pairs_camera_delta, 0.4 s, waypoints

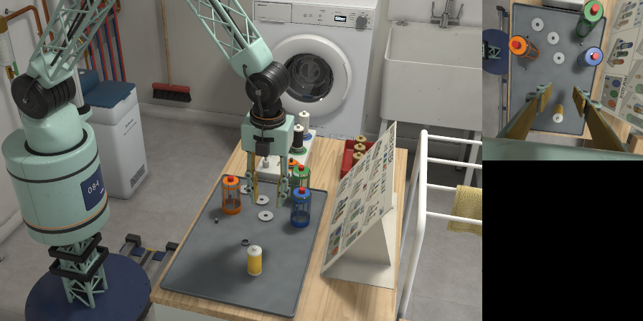R 71 97 1428, 2 82 57, 96 15 -25, 58. Base. Camera 1035, -2 -83 -55

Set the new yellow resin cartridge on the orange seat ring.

position x=-37 y=+99 z=-85 rotation rx=-1.0 ry=+0.0 rz=+0.2 | base forward=+0 left=+0 turn_left=+0.0
